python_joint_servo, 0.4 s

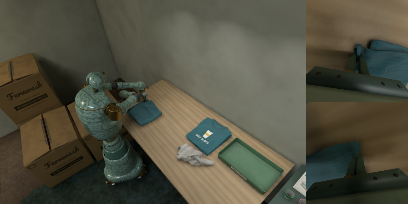R joints 80 -17 -113 71 110 -94 130, 346 106 16, -3 -17 -99, 17 97 -17, 5. L joints 65 13 -70 57 96 -93 -124, 554 74 17, -4 -20 -98, -18 -96 20, 9. Torso joints 344. Base. Camera -281 -1307 1428, 42 62 -67, 74 -66 -14
right.servo_j([1.399, -0.292, -1.964, 1.241, 1.928, -1.634, 2.274])
right.gripper.move(0.005)
left.servo_j([1.143, 0.219, -1.226, 0.991, 1.683, -1.616, -2.159])
left.gripper.move(0.009)
torso.move(0.344)
base.move(0.000, 0.000, 0.000)

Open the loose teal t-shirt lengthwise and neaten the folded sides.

right.servo_j([1.455, -0.247, -1.946, 1.348, 1.949, -1.641, 2.320])
left.servo_j([1.176, 0.215, -1.244, 1.044, 1.698, -1.678, -2.065])
left.gripper.move(0.008)
